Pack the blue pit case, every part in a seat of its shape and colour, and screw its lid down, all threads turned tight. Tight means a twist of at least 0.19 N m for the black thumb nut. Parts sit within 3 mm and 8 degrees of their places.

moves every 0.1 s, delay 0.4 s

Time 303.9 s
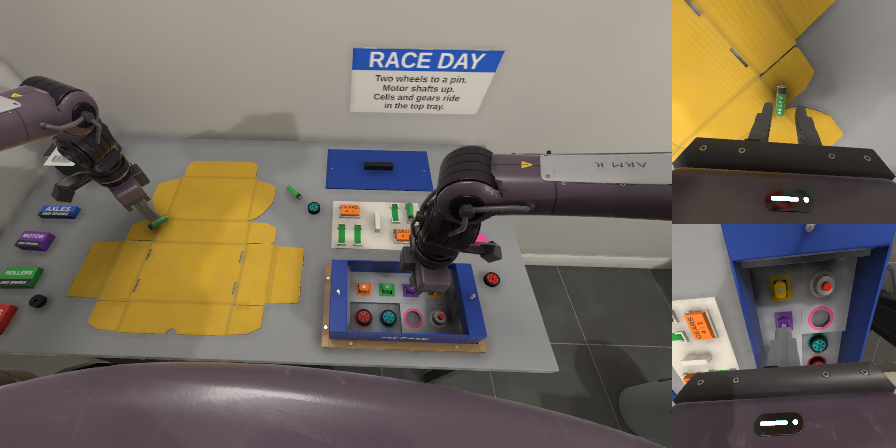C557 R541642308500600500496500400000e606544287 L393645353500600500431500572029e385543287 E507557

hold
hold
hold
hold
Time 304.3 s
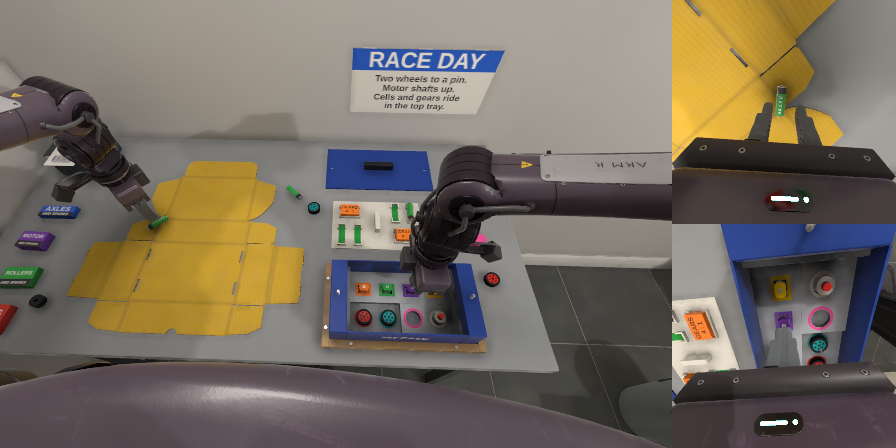C557 R541642308500600500496500400000e606544287 L393645353500600500431500572029e385543287 E507557

hold
hold
hold
hold
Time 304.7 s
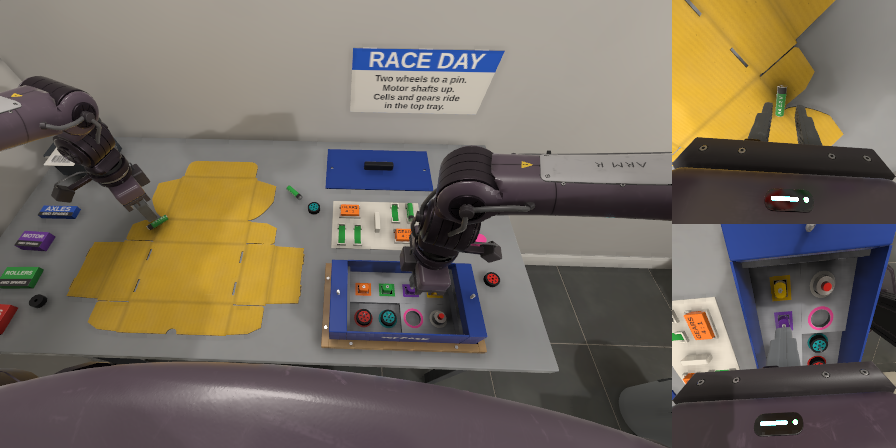C557 R541642308500600500496500400000e606544287 L393645353500600500431500572029e385543287 E507557

hold
hold
hold
hold
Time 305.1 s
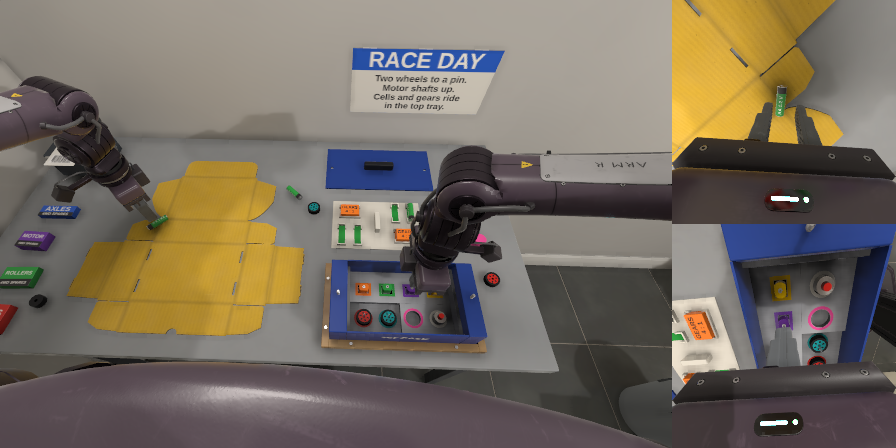C557 R541642308500600500496500400000e606544287 L393645353500600500431500572029e385543287 E507557

hold
hold
hold
hold
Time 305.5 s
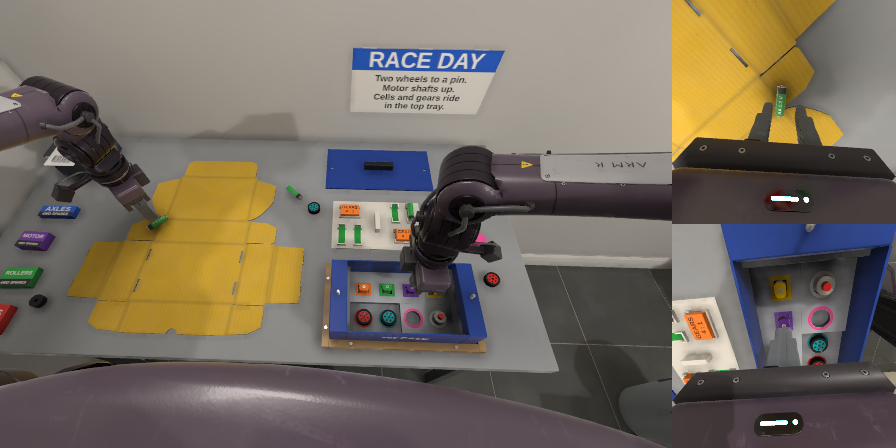C557 R541642308500600500496500400000e606544287 L393645353500600500431500572029e385543287 E507557

hold
hold
hold
hold
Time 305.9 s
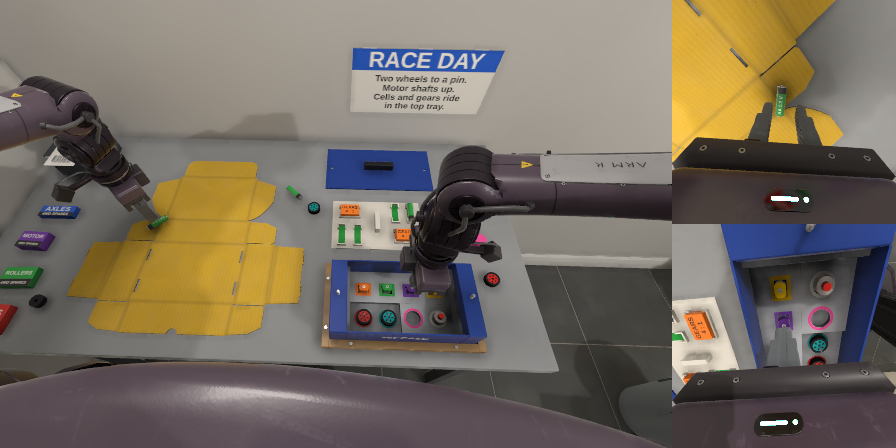C557 R541642308500600500496500400000e606544287 L393645353500600500431500572029e385543287 E507557

hold
hold
hold
hold
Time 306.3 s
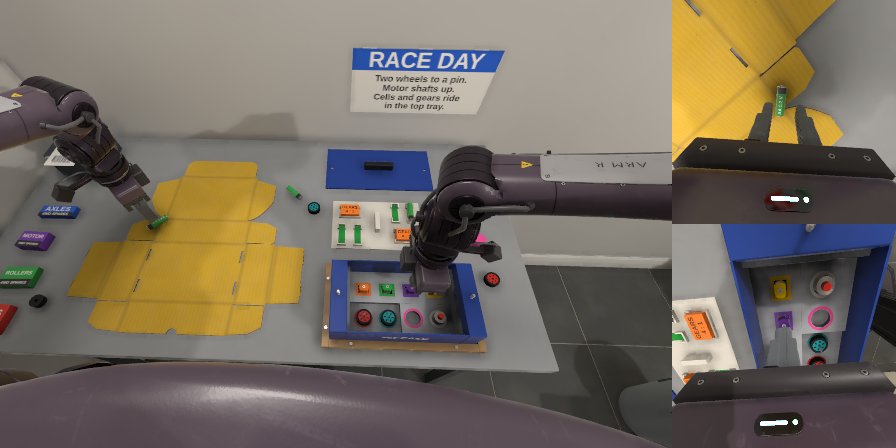C557 R541642308500600500496500400000e606544287 L393645353500600500431500572029e385543287 E507557

hold
hold
hold
hold
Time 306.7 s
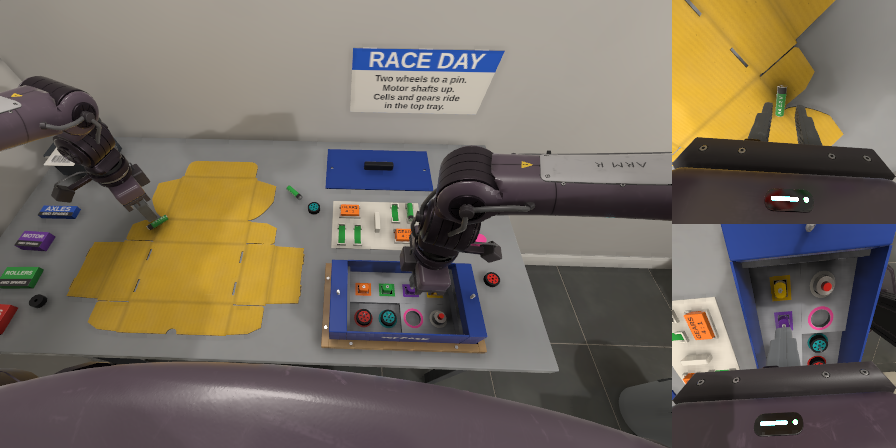C557 R541642308500600500496500400000e606544287 L393645353500600500431500572029e385543287 E507557

hold
hold
hold
hold
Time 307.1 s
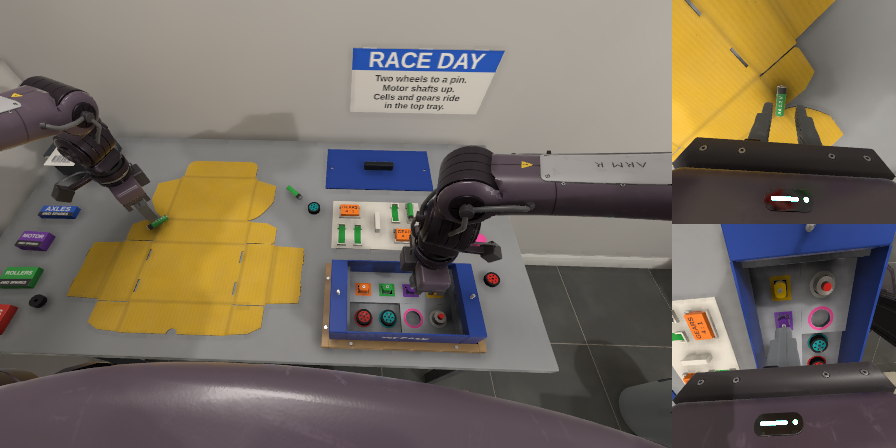C557 R541642308500600500496500400000e606544287 L393645353500600500431500572029e385543287 E507557

hold
hold
hold
hold
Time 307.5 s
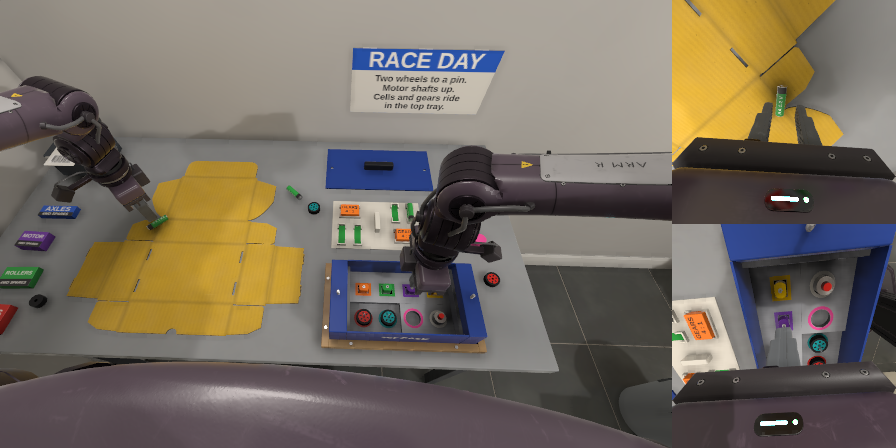C557 R541642308500600500496500400000e606544287 L393645353500600500431500572029e385543287 E507557

hold
hold
hold
hold
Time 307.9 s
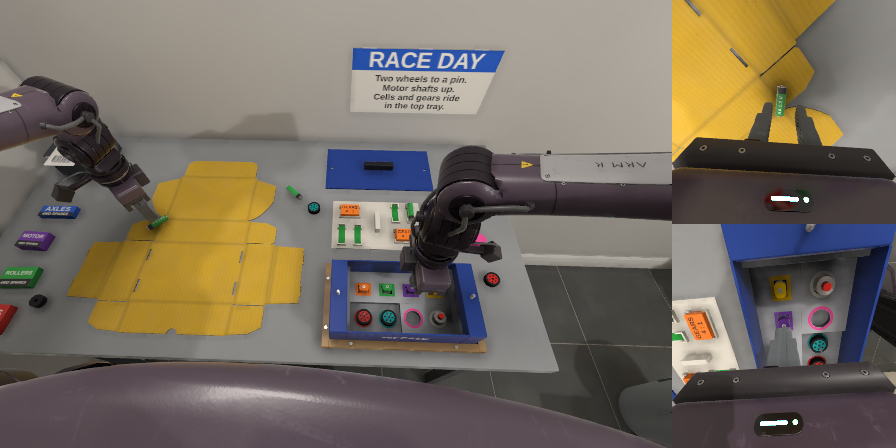C557 R541642308500600500496500400000e606544287 L393645353500600500431500572029e385543287 E507557

hold
hold
hold
hold
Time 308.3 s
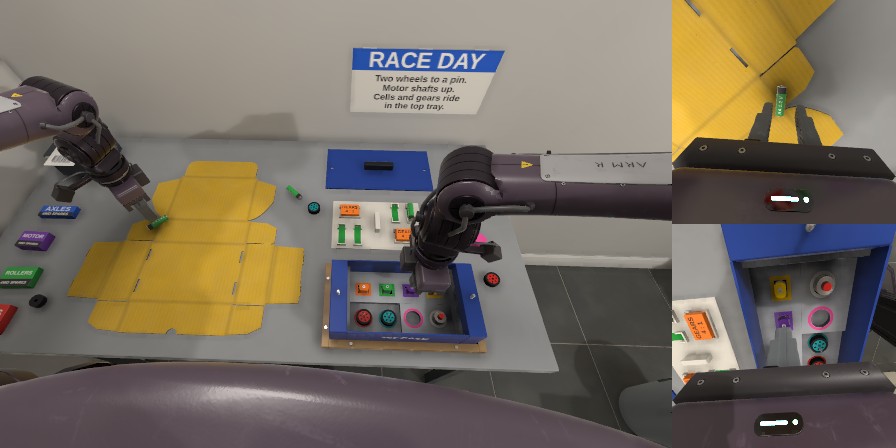C557 R541642308500600500496500400000e606544287 L393645353500600500431500572029e385543287 E507557

R501493499500503500529
R502486501500508500500
R507482512500514500500
R513482523500519500500e503486497 L501498498
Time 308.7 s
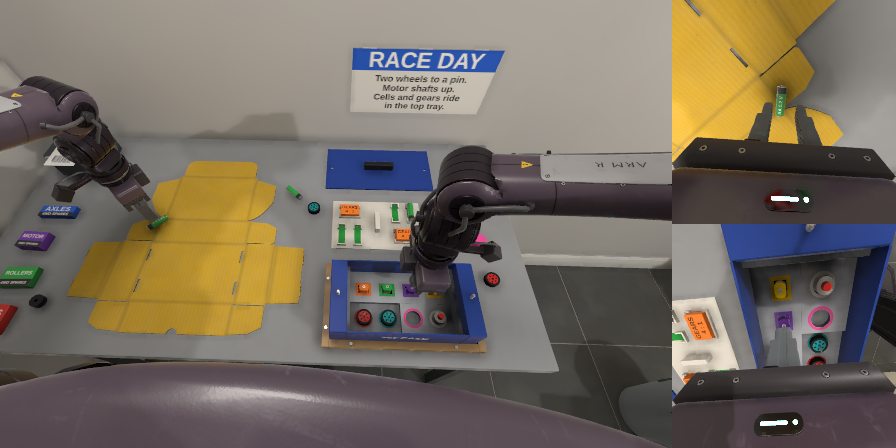C557 R541642308500600500496500400000e606544287 L393645353500600500431500572029e385543287 E507557

R520490535500523500500e498485500 L502498499
R524501542500525500500e497495502 L502498499
R524507544500526500500e495504505 L502498499501501500500
R524509543500526500500e493508507 L502497498
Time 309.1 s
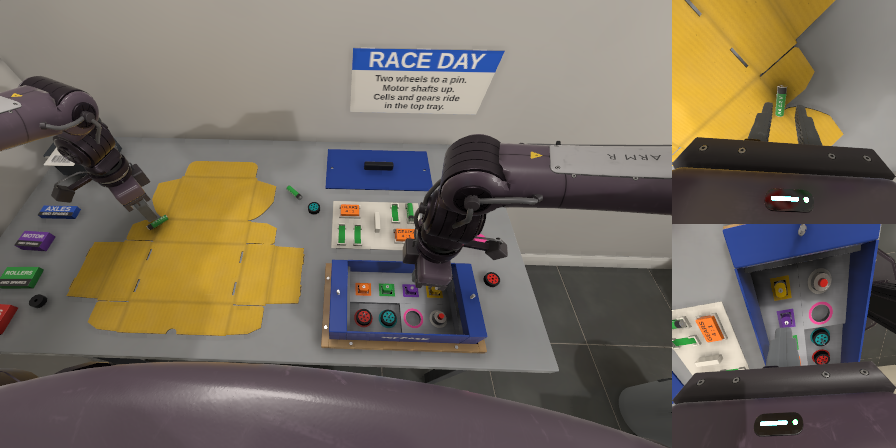C557 R544635314500600500477500403004e607540285 L393645353500600499431500572029e385543287 E507557

R524510543501525500500e488508510
R524511543501525500500e484512512 L501498497
R523511543501525500500e482513513 L502498498
R522512540500525500500e478514515 L502498499500501500500e504500505
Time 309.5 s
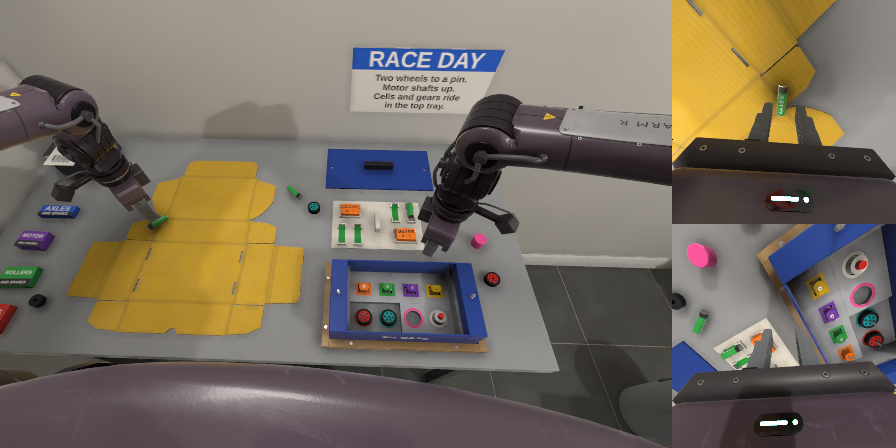C557 R553636331500600500445499416029e605539287 L393644353500600500432500573029e385542286 E507557

R519508533500520499500 Le502498504
R514506524501514499500 L501498499500500500500
R509504513501509500500
R505501506501505500500
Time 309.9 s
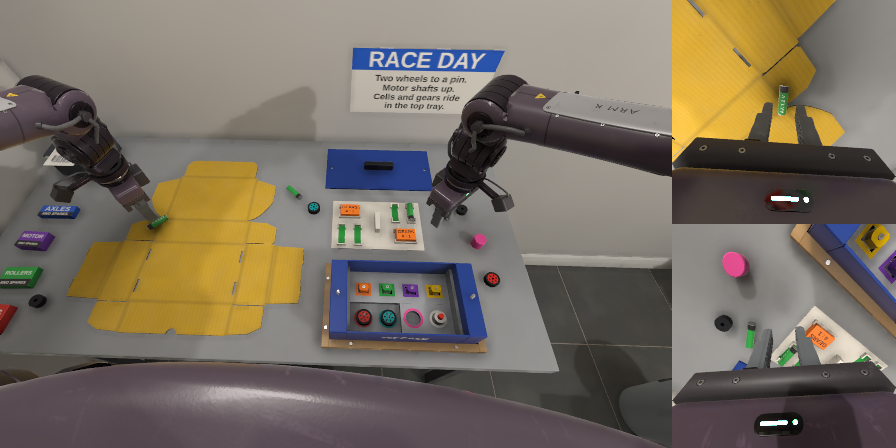C557 R562648355500600499415499447029e596551295 L392650355500600500432500573029e383549287 E507557

L501498498
hold
hold
hold
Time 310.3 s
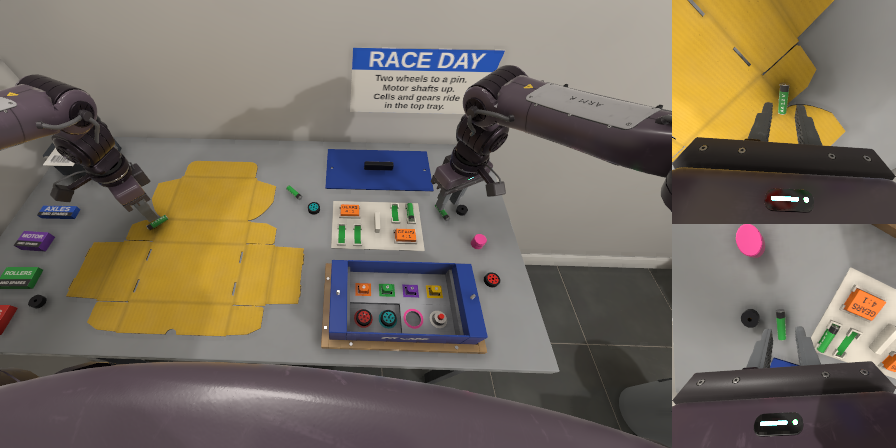C557 R566650362500600500408500461029e591553297 L392650354500600500432500573029e383549287 E507557

hold
hold
R501499498
hold
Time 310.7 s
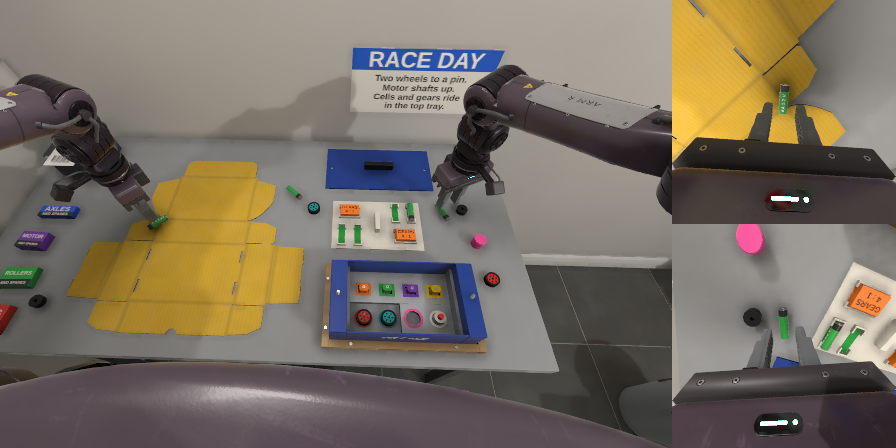C557 R566651362500600500408500461029e591553298 L392650355500600500432500573029e383549287 E507557

hold
hold
hold
hold
